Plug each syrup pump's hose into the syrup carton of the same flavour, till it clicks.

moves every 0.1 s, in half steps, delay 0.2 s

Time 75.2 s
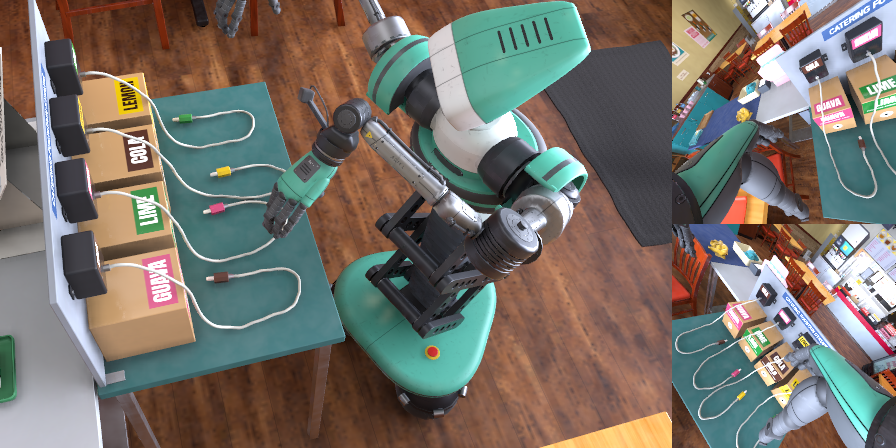C556 R465735537500600501423500436096t515488623i521606624m504606625r487607622l472604602e516744604 L493755435499600500577501564096t515512623i521394624m504394625r487393622l472396602e581737410

hold
R500504500 L500506500e494516495
R498518498e487524494 L498520500e479546492
R496534496e479546490 L496536498500500498500e467574486
R494548495502500498500e475560489 L494550495e463590486
R494556497e473570491 L496558496e466594484
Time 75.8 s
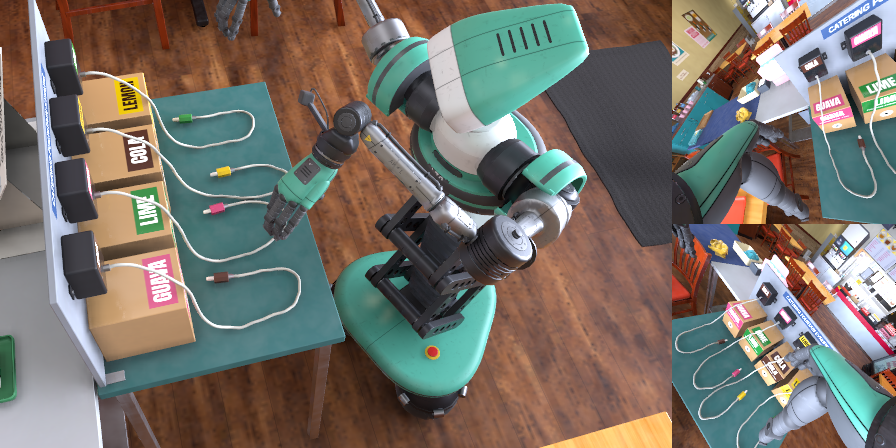C556 R465739537500600501423500436096t515488623i521606624m504606625r487607622l472604602e513750604 L493759435500600500577500564096t515512623i521394624m504394625r487393622l472396602e577746409

R498550500e477564491 L498550500e471580489
R502542500e483556490 L502540502e475568491
R504540500e485554488 L502538502e475568493
R502542500e483556488 L502542500e471572492
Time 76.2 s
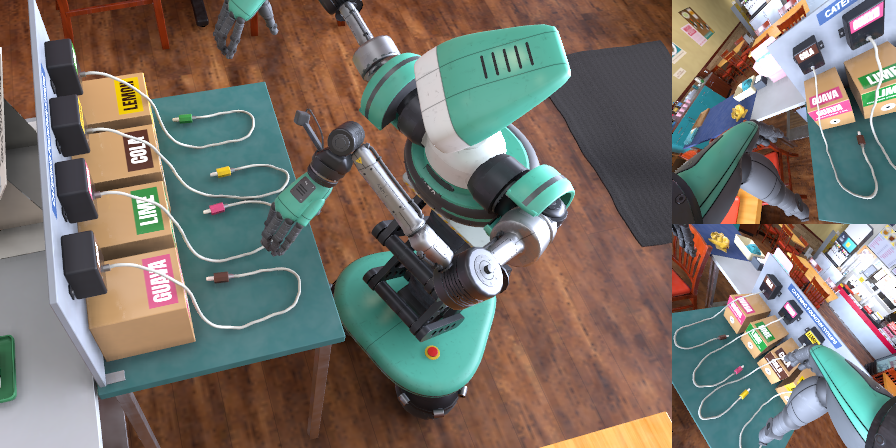C556 R464750536500600501423501436096t515488623i521606624m504606625r487607622l472604602e508764601 L492770435500600500577500564096t515512623i521394624m504394625r487393622l472396602e571763406

R500540500e485554488 L500542500e475566493
R500540502e485554488 L500540500e483552492
R504538502e485554488 L504536502e489538489
R507528505e493544489 L505524505e493528491
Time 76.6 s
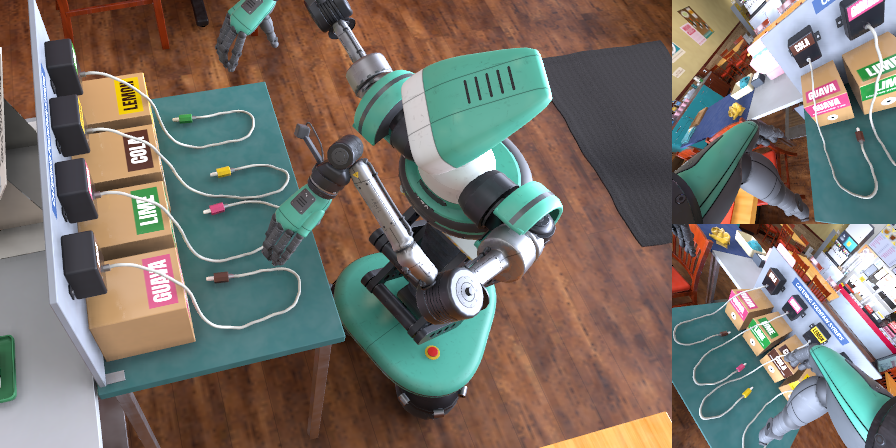C556 R464758536500600501423501436096t515488623i521606624m504606625r487607622l472604602e505773600 L492779435500600500576500564096t515512623i521394624m504394625r487393622l472396602e566775404

R507512505500500502500e501526494 L506508503500500502500e495514495
R505500505 L504496503e498502500
Le502496500
hold
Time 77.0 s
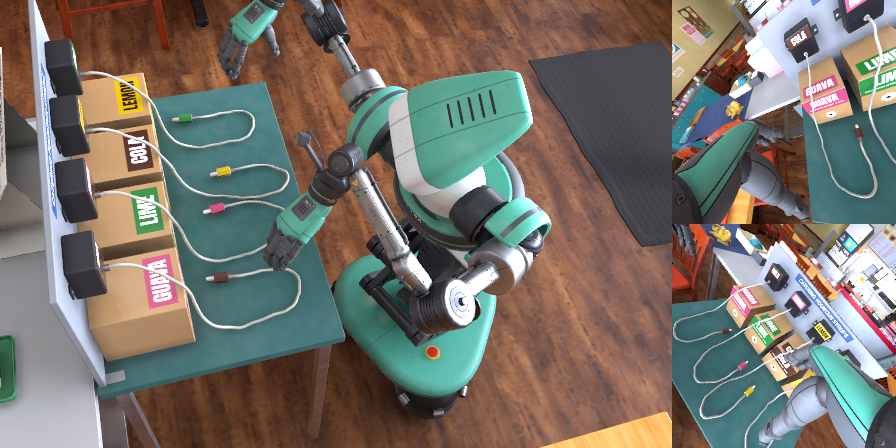C556 R465763537499600501423500436096t515488623i521606624m504606625r487607622l472604602e504782597 L492783435499600500576501564096t515512623i521394624m504394625r487393622l472396602e564781403

L500504500
R498502498
hold
Ri501500500r500492501l500499501
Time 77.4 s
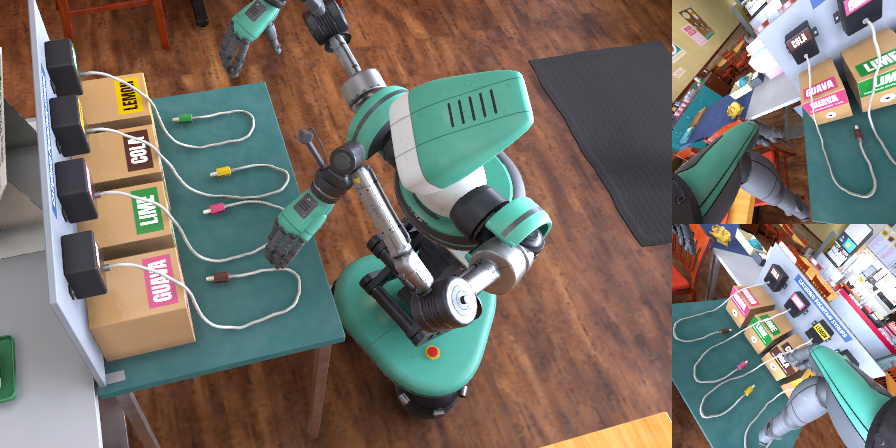C556 R465763537499600501423500436096t515488623i521606624m504606625r487607622l472604602e504782597 L493782436499600500577501564096t515512623i521394624m504394625r487393622l472396602e564781403

Ri502500500m501500500r500462496l502480507
Rm502500500r502437471l505448498
Ri502500500m502500500r502445450l507437472
Rr502472451l505457452
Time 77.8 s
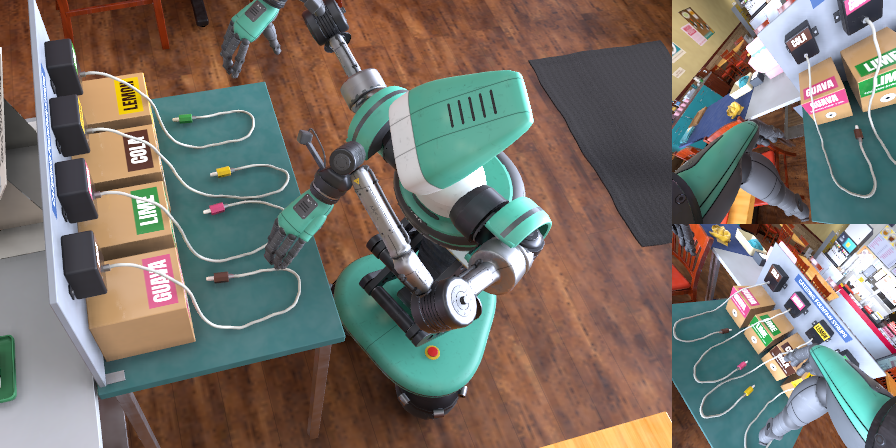C556 R465762537499600501423500436096t515488623i522605624m504606625r487583622l473593607e504782597 L493782435499600500577501564096t515512623i521394624m504394625r487393622l472396602e564781403

Rr501494471l503484462
Rl500501482
Rr500501497l500501495
Rr500501499l500501497 B499503500
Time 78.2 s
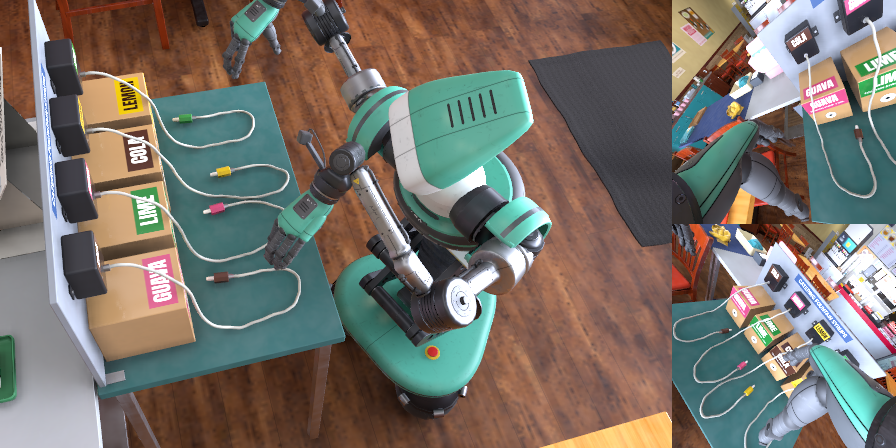C556 R465763537499600501423500436096t515488623i524605624m506606625r490540568l479538563e504782597 L493782435499600500577501564096t515512623i521394624m504394625r487393622l472396602e564781403

B494511501
B488523502
B483534502
R515492496500500502500 B479542502
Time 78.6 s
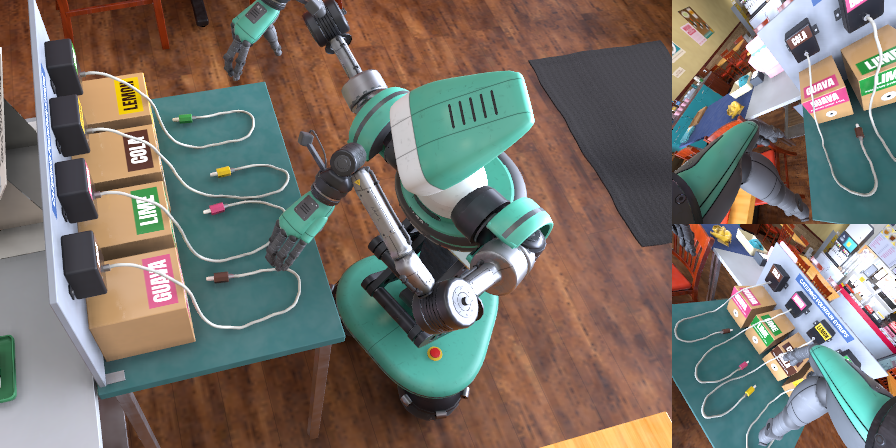C556 R467763536500600501423501436096t515488623i524605624m506606625r490541567l478539560e506782596 L495783434500600500576500564096t515512623i521394624m504394625r487393622l472396602e566781402

B477545503
B478543503
B481537503
R494502501 B485529502
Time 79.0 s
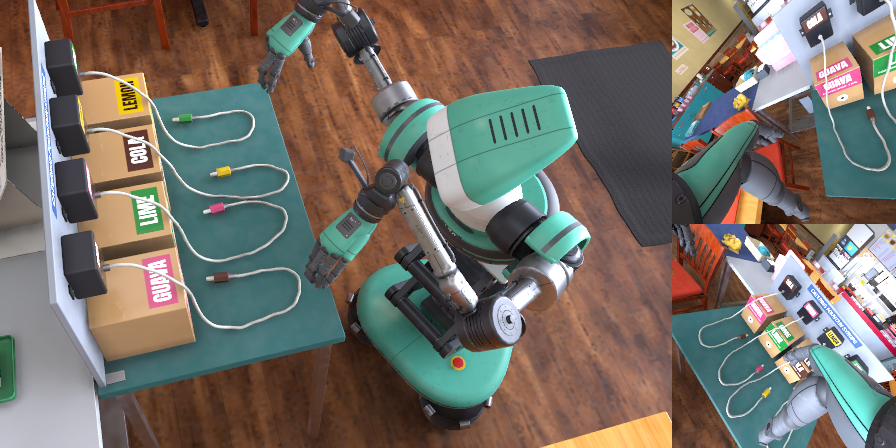C556 R487762527499600501424500435096t515488623i524605624m506606625r490541567l478539560e522782589 L516782425499600500576501565096t515512623i521394624m504394625r487393622l472396602e584781394

B491518501
hold
hold
hold
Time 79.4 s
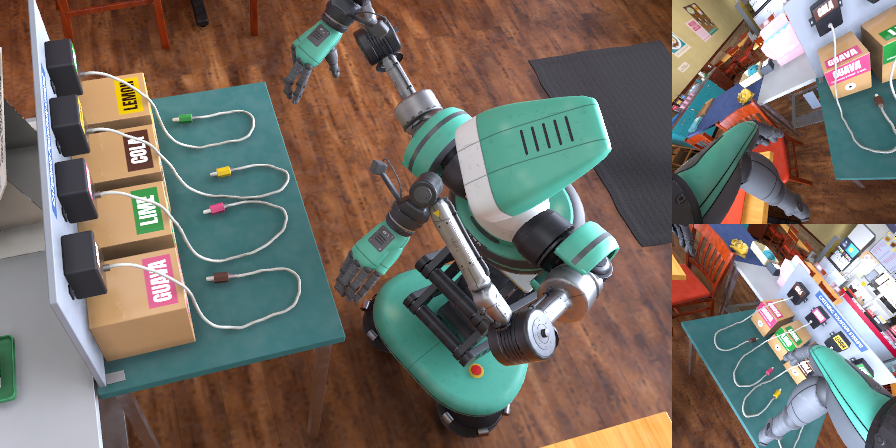C556 R499762521499600501424500435096t515488623i524605624m506606625r490541567l478539560e535782582 L528782420499600500576501565096t515512623i521394624m504394625r487393622l472396602e598781389

hold
hold
hold
hold
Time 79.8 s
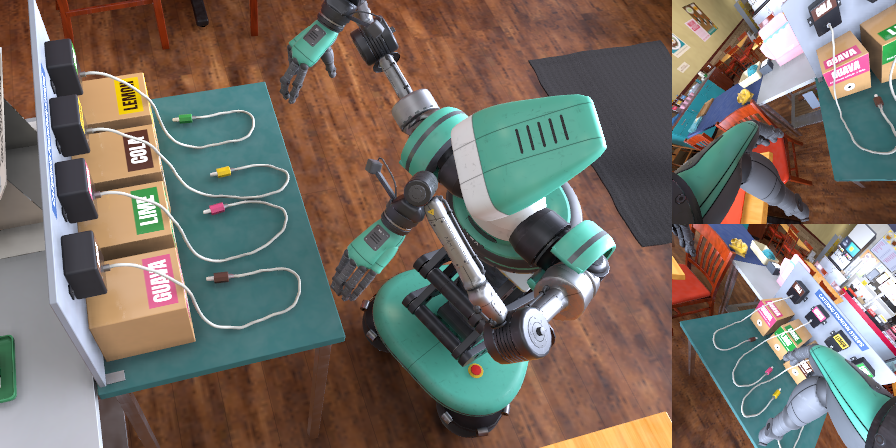C556 R497763522499600500424500435096t515488623i524605624m506606625r490541567l478539560e535782582 L526783421499600500576501565096t515512623i521394624m504394625r487393622l472396602e598781389

hold
hold
R498498498500502502500
R495498493501506504500
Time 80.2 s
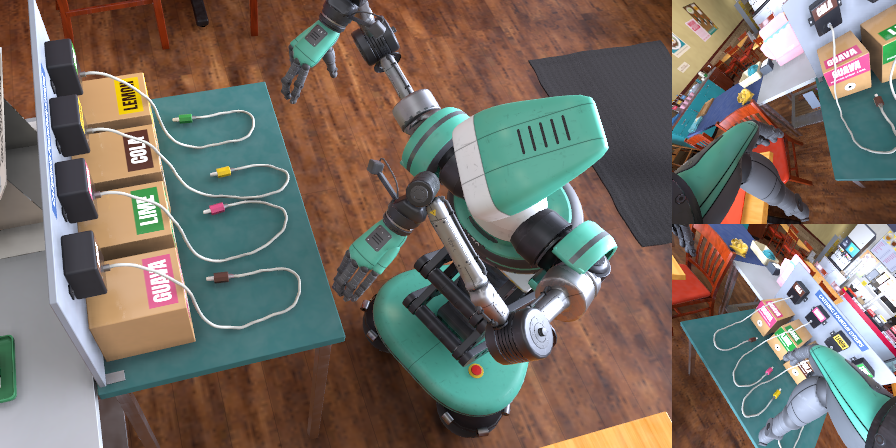C556 R497763522499600501424500435096t515488623i524605624m506606625r490541567l478539560e535782582 L526783420499600500576501565096t515512623i521394624m504394625r487393622l472396602e598781389

R485500490501512508500
R478502485502518512500e512490504
R470504481501522518500e518484505
R465502479502526525500e522480503
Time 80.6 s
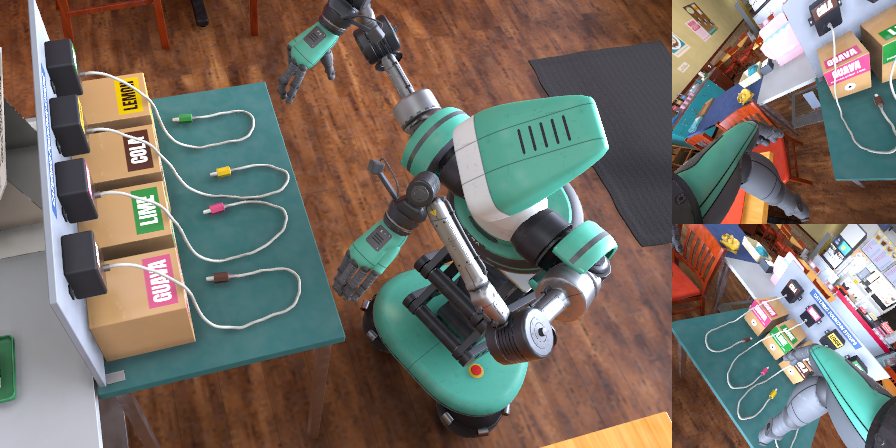C556 R495763520495600501420497440096t515488623i524605624m506606625r490541567l478539560e536781582 L526782420499600500576501565096t515512623i521394624m504394625r487393622l472396602e598781389

R459500478504528531500e522480501
R453500477503528535500e526476502
R451500475502526541500e530474502 L500498500
R451498475505522547500e536472503
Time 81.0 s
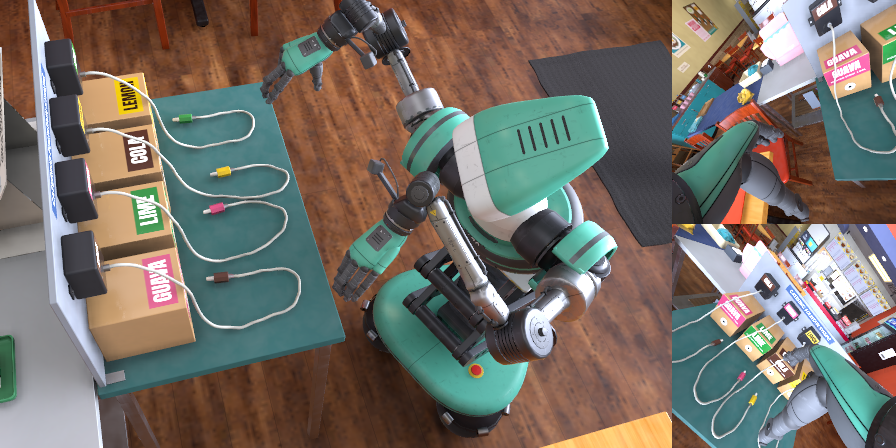C556 R486763516477597507412482456096t515488623i524605624m506606625r490541567l478539560e540777583 L526783420499600500576501565096t515512623i521394624m504394625r487393622l472396602e598781389

R453498473507516552500e538470502
R458498470508508554500e542470500
R465496464514496555500e545472499
R471492461524484554500e541476498
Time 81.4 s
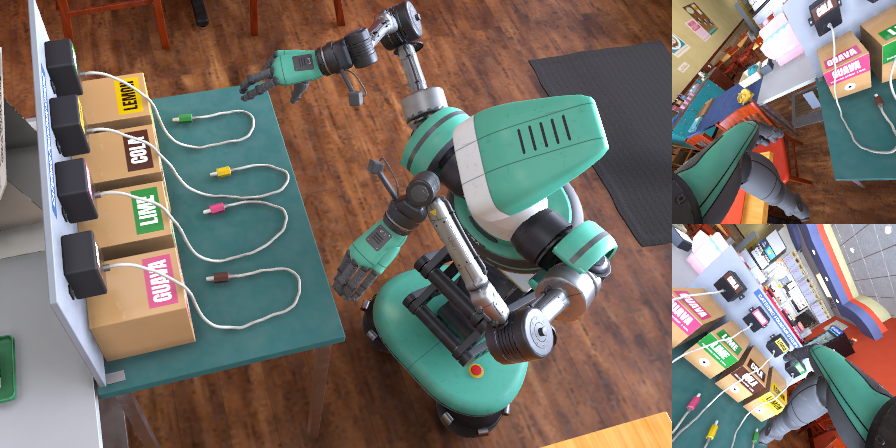C556 R473762509443580517420450466096t515488623i524605624m506606625r490541567l478539560e550769583 L526782420499600500576501565096t515512623i521394624m504394625r487393622l472396602e598781389

R478482458538472556500e535482499
R484470455552466556500e528486500
R493462452566464558500e520490499
R497460449580462562500e516496500
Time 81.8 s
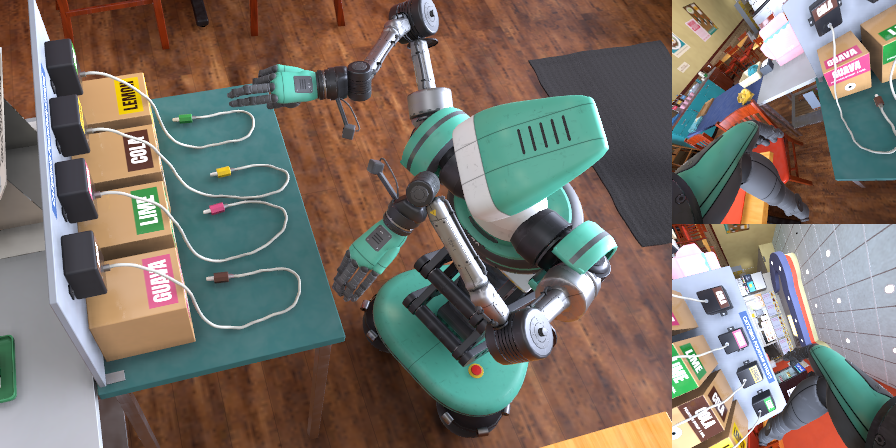C556 R468758502416551520447436444096t515488623i524605624m506606625r490541567l478539560e556765582 L526782420499600500576501565096t515512623i521394624m504394625r487393622l472396602e598781389

R506464444589464568500e512498502
R517478442597466569500e510498501
R525500441603468570500e510498501
R531522442605468570500e510498501
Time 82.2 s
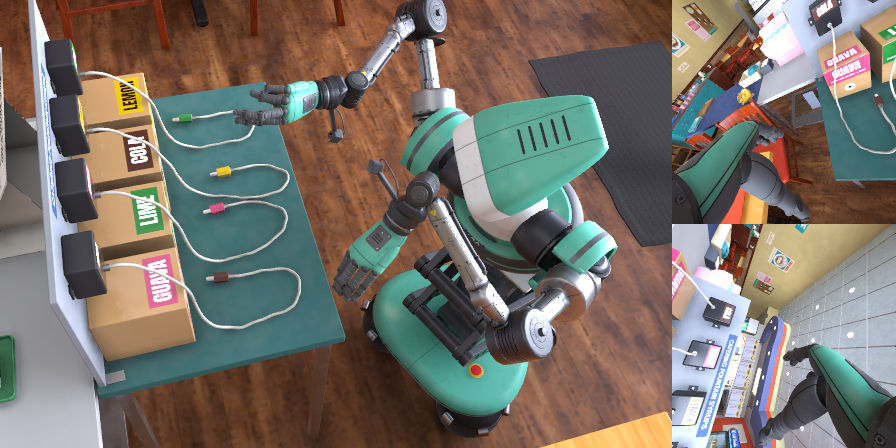C556 R467749490401497510491469405096t515488623i524605624m506606625r490541567l478539560e560762582 L526782420499600500576501565096t515512623i521394624m504394625r487393622l472396602e598781389

R532546446609468569500e510498499
R535570455609466567500e508498499
R536590463608464563500e504500501
R539604469605460556500e494500499
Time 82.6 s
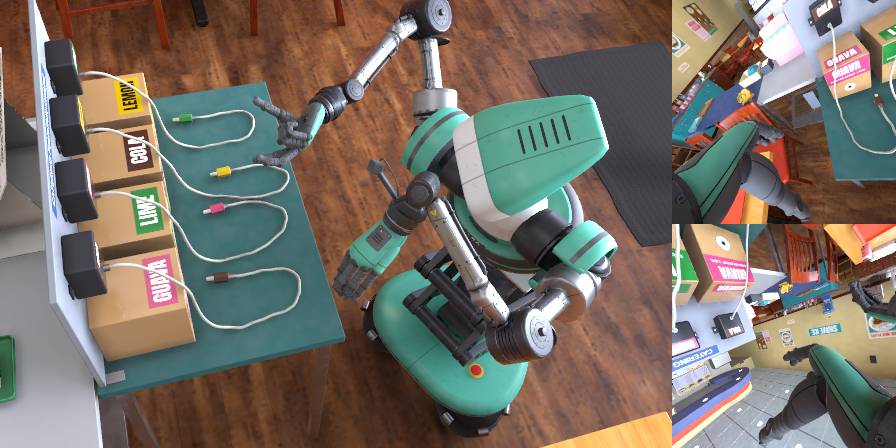C556 R475754476417456466510548413096t515488623i524605624m506606625r490541567l478539560e562761582 L526782420499600500576501565096t515512623i521394624m504394625r487393622l472396602e598781389

R542612474602456547500e482504499
R541612484597456539500e472506500
R530608500592460534500e464508499
R517598519588466531500e462510498
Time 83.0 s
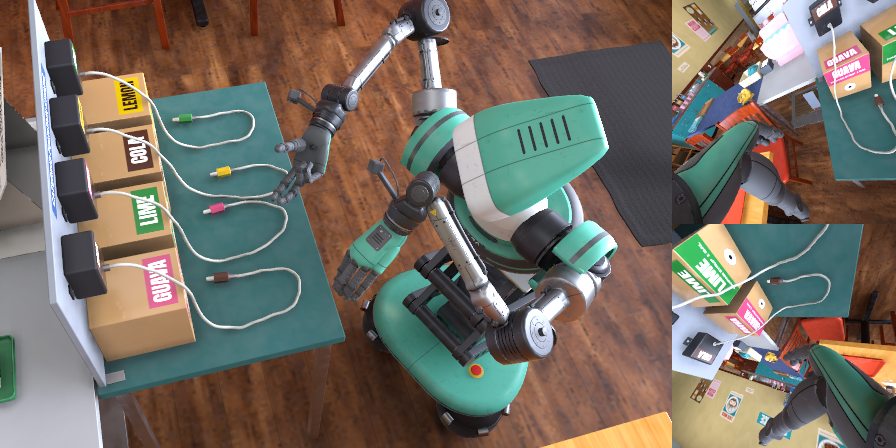C556 R486781468455481413495598481096t515488623i524605624m506606625r490541567l478539560e560762582 L526782420499600500576501565096t515512623i521394624m504394625r487393622l472396602e598781389

R503586535584472533500e462512498
R487570549580480532500e462514496
R475552559574486531500e464514497
R464536563570492533500e466514497
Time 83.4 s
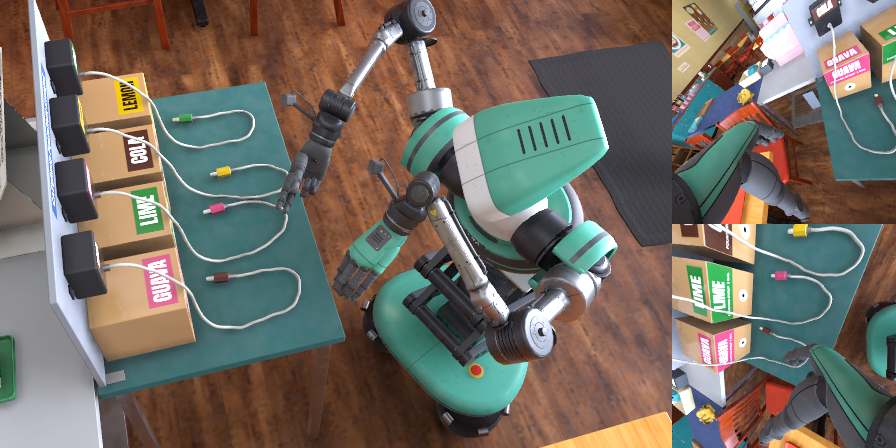C556 R488800473473525407473591532096t515488623i524605624m506606625r490541567l478539560e554764582 L526782420499600500576501565096t515512623i521394624m504394625r487393622l472396602e598781389

R460518565564498532500e468512495
R458506565558504531500e471514494
R459492561552506530500e475514494
R461484557547508527500e477512495
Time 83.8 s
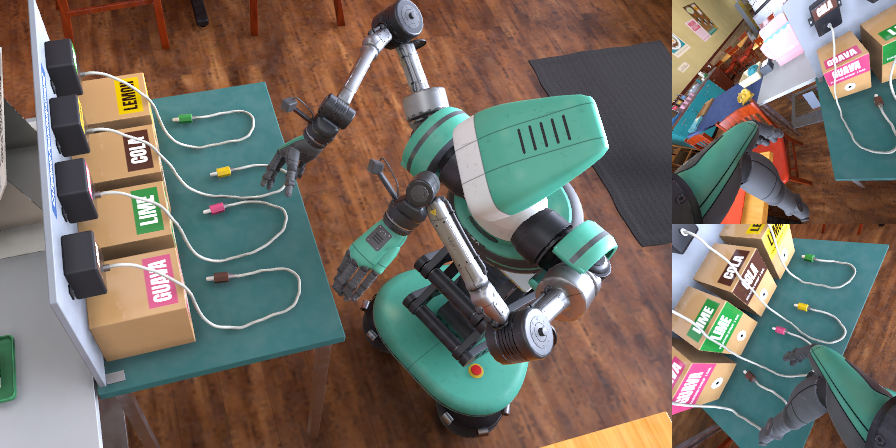C556 R480808488468560427452556568096t515488623i524605624m506606625r490541567l478539560e546768581 L526782420499600500576501565096t515512623i521394624m504394625r487393622l472396602e598781389

R466476554539512526500e478510497
R471474546533512523500e480510497
R478474541527512520500e482510495
R483476536524512518500e486510496
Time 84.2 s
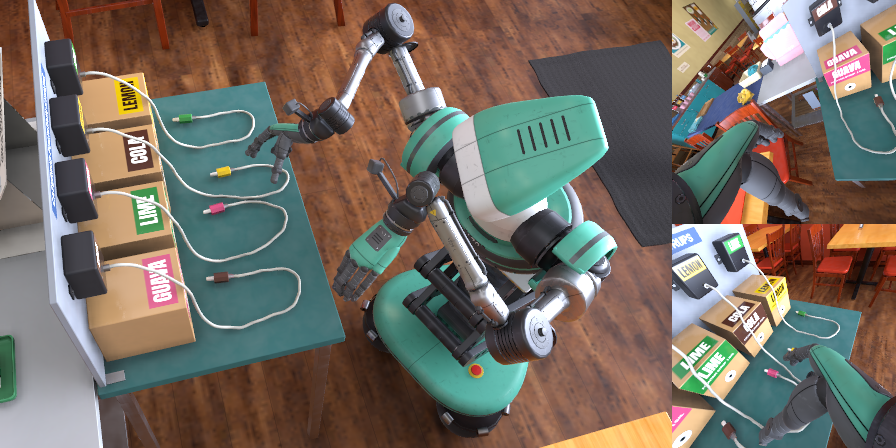C556 R471805501450572451449521584096t515488623i524605624m506606625r490541567l478539560e542771581 L526782420499600500576501565096t515512623i521394624m504394625r487393622l472396602e598781389

R486476528518510515500e488506496
R491482523514510512500e490506497
R495484518511508510500e492504499
R497492510e496504499
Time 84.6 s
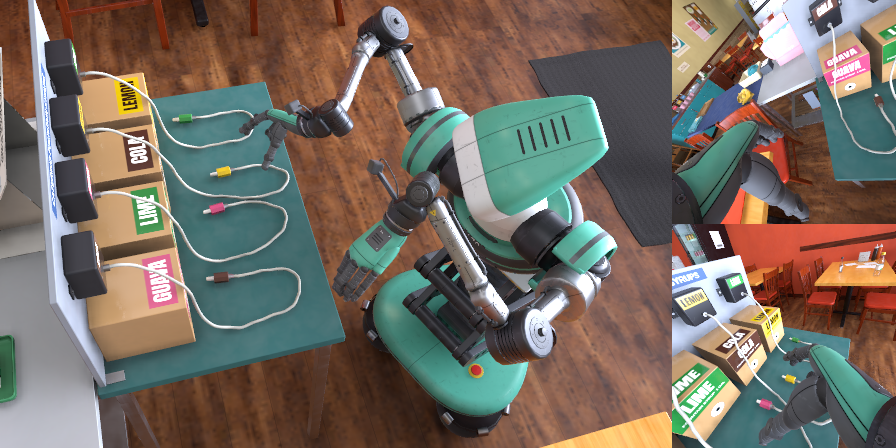C556 R467800508439572467455502589096t515488623i524605624m506606625r490541567l478539560e539773580 L526782420499600500576501565096t515512623i521394624m504394625r487393622l472396602e598781389

R497494504502502502500e498500500
hold
hold
R502502500i500498501 L502500498
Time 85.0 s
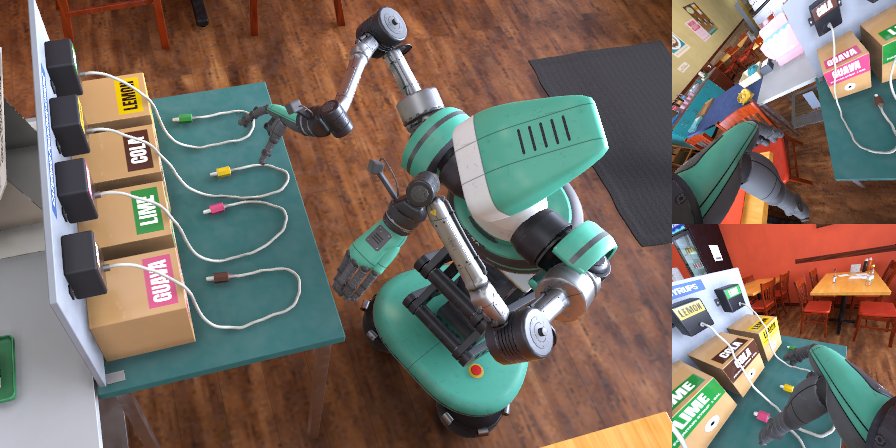C556 R466798511435571472457497590096t515488623i524605624m506606625r490541567l478539560e538774580 L526782420499600500576501565096t515512623i521394624m504394625r487393622l472396602e598781389

R498514500t500506501i500491501m500494500 L514498488500498500500e516496488
R494530497t500511501i500486501m500488500 L528496472500496500500e534488477
R488550496t500511501i500488500m500488500 L545494454500494500500e562476465
R486566496t500512500i500490499m500488500 L560494438500492500500e585470458
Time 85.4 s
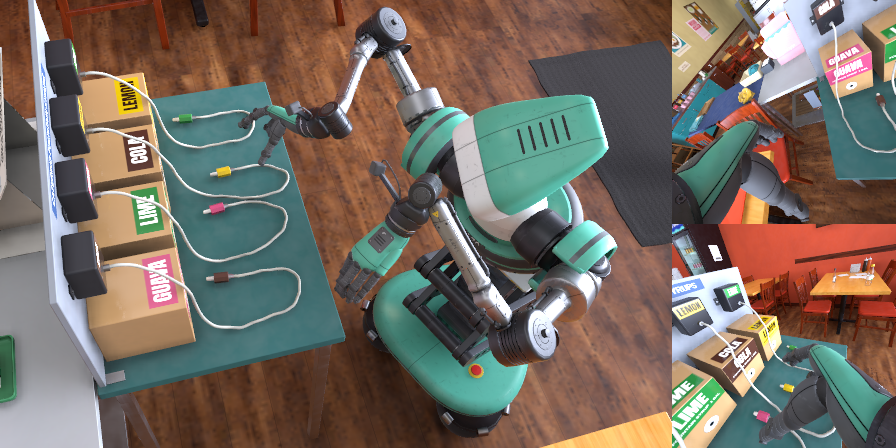C556 R466800511435571472457497590095t515491624i524599626m506603625r490541567l478539560e537774580 L528782419499600500575501566096t515512623i521394624m504394625r487393622l472396602e600780388

R482580495t500513500i500489500m500488500 L571492428500490500500e601466460
R481588493t500513500i500488500m500488500 L576492424500490500500e610470466
R479590493500500502500t500513500i500487500m500488500 L576490424500490500500e613474474
R481590495t500511500i500495500m500488500 L576492422500490498500e610480484
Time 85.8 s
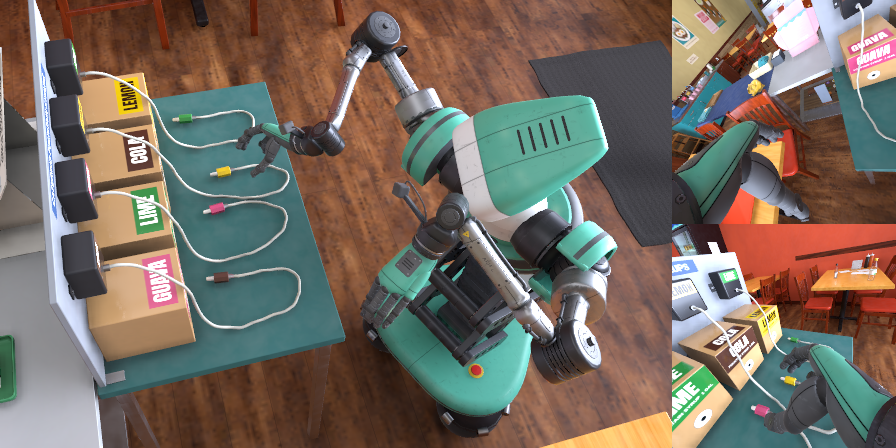C556 R462818509435571472457497590060t515509624i524582625m506585625r490541567l478539560e533777579 L543781403499600500570501571096t515512623i521394624m504394625r487393622l472396602e623773378

R482582495t500504500i500495500m500495500 L576490422500490498500e601492489
R484572496t500502500m500495500 L576492422500490500500e587510489
R488552496t500499500i500499500m500499500 L576492422500490500500
R492532499t501510498i499496499m500494498r500500498l501500498 L574492424500490500500
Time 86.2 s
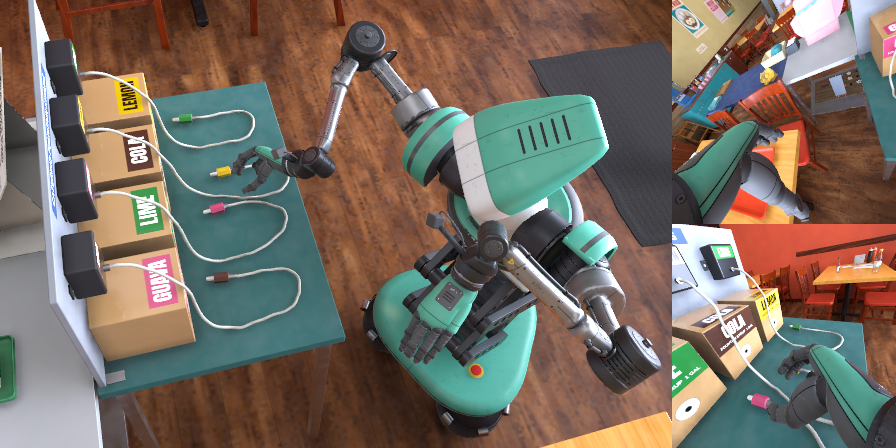C556 R458836508435570472457497590043t515517624i524574625m506576625r490541567l478539560e526784576 L560779387499600500565501576096t515512623i521394624m504394625r487393622l472396602e644772374

R496516499t500501500i500499500m500499500r500500499l501500499 L571492430500490498500
Rt500506499i500496499m500497499 L564492437498490498500
Rt499498501i500501501m500502501r500500501 L548494450498492500500
L533496467500496500500
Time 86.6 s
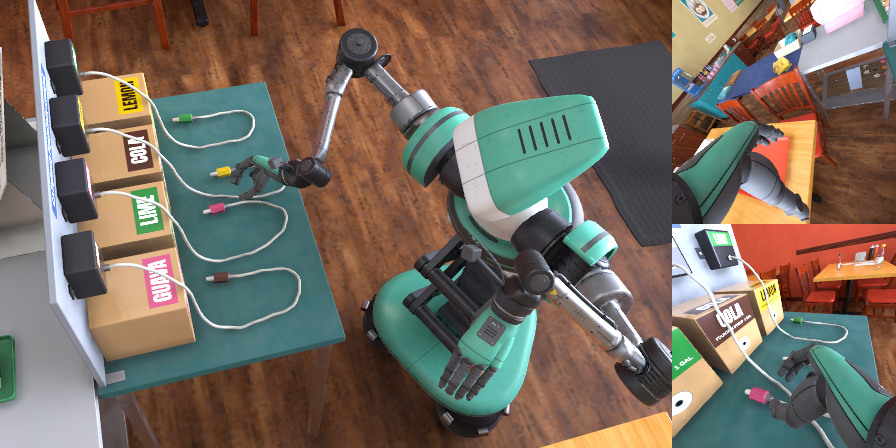C556 R457840508435570472457497590036t515521624i524572625m506572625r490540565l479539559e524787576 L575778371499600500559501581096t515512623i521394624m504394625r487393622l472396602e657778373

R500500500 L516498484
Rt500499500i500501500
hold
hold
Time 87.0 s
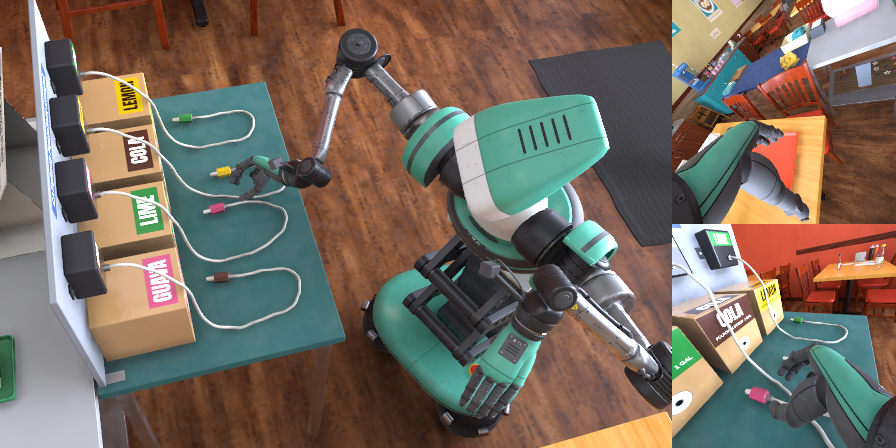C556 R457840508435570472457497590038t515520624i523573626m506573625r490540566l479539559e524787576 L579778367499600500558501582096t515512623i521394624m504394625r487393622l472396602e661780373

R490508497
R481518493
R469528489500498500500
R462534486502498500500
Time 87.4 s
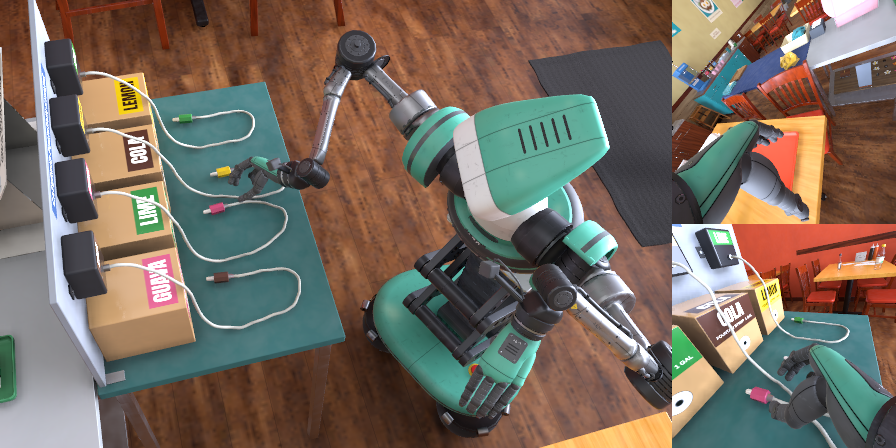C556 R455842507435570472457497590038t515520624i523574626m506573625r490540566l479539559e522791575 L579778367499600500557501582096t515512623i521394624m504394625r487393622l472396602e660780373

R464542487 L500498500
R469544489500500500500
R477536491
R487524494t500503500i500497500m500497500
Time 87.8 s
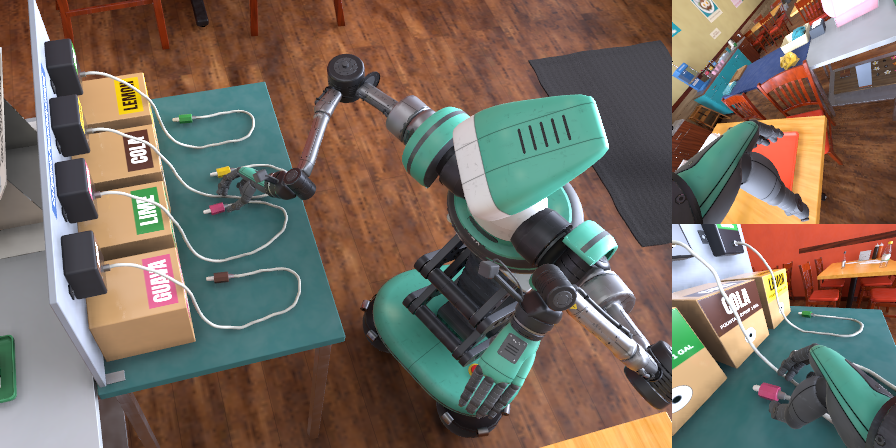C556 R448850505435571472457496590038t515520624i523574626m506573625r490540566l479539559e519807574 L579778367499600500557501582096t515512623i521394624m504394625r487393622l472396602e660780373

R496514497t500505500i500494500m500495500
hold
R500504498i500498500m500498500
Rt501511497i500495498m500493498r500500498l500500499
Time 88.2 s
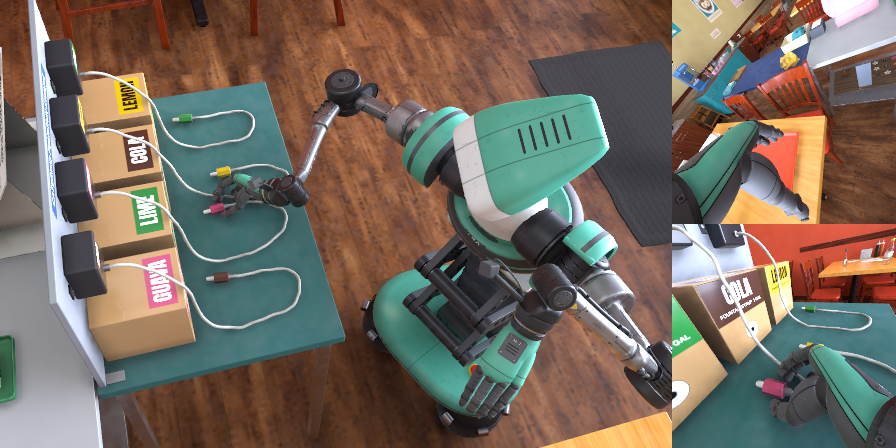C556 R446854504435570472457496590032t515523624i523570626m506571625r490540566l479539559e519818572 L579777367499600500557501582096t515512623i521394624m504394625r487393622l472396602e660780373

Rt502518495i499491497m499490497r500500497l500500497
R500504500t502525492i499488497m499487496
Rt502521493i499488497m499489496r500500497
Rm499488496r500500497l501501498
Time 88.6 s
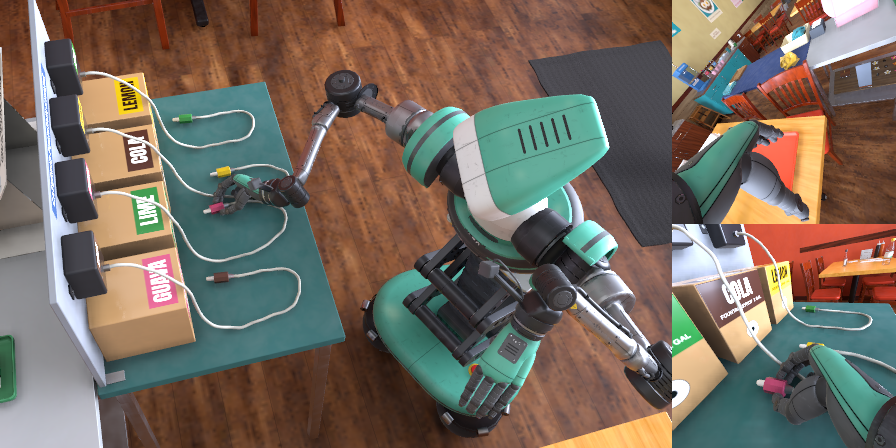C556 R445854503435570472457496590019t516532622i523566624m506567624r490540564l479539558e519819572 L579778367499600500557501582096t515512623i521394624m504394625r487393622l472396602e660780373

Rt502521492i498487496m499487496l501501498
Rt502522492i498487496r500500497l501501498
Ri498487496l500500498
Rr500501497l500500498
hold
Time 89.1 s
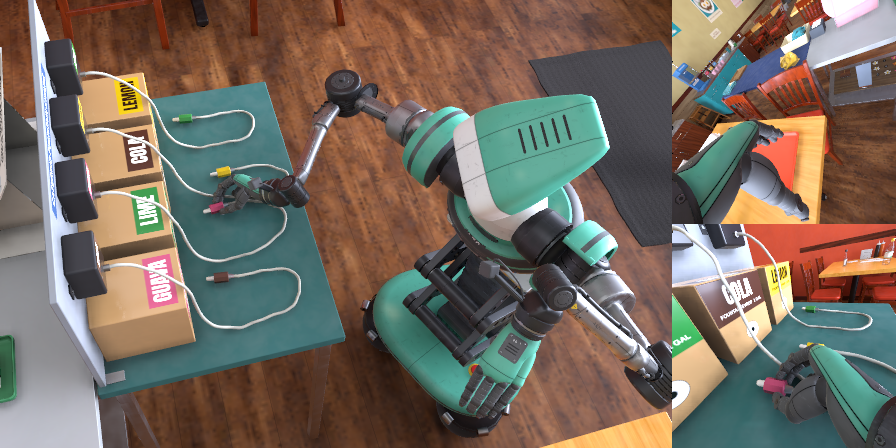C556 R445854504435570472457496590018t516532623i524564625m506566624r490540561l479540555e519818572 L579777367499600500557501582096t515512623i521394624m504394625r487393622l472396602e660780373

R503494496t502523491r500501498l500501498
R503478492
R504452486t502520493i498489497m500489496r500501498
R509428477t501515495i499491498m500492497l500501499e486502484
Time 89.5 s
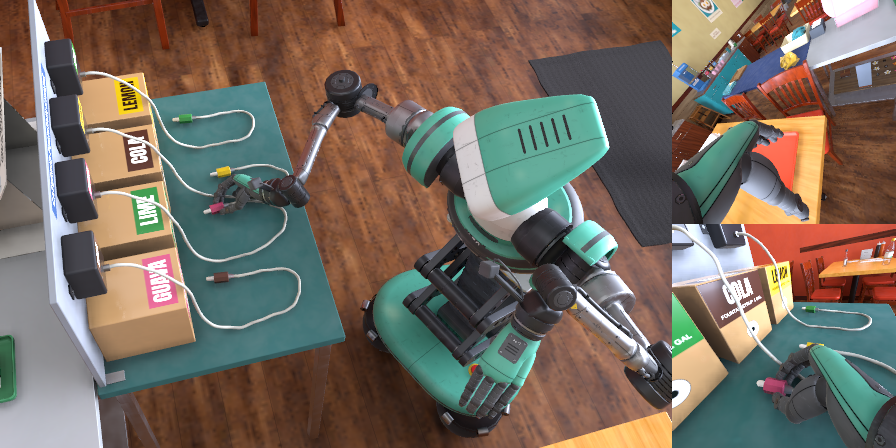C556 R446853503435571472457496590017t516532623i524564625m506565625r490541558l479541552e519819572 L579778367499600500557501582096t515512623i521394624m504394625r487393622l472396602e660780373

R516422460e473514462
R521430438500502500500t501517494m500491496r499501499e461532436 Le504494503
R520452432500504498500t502520493i498489496m500490496e459534425
R516472444500504500500t502522492i498488496m500488495e469514439
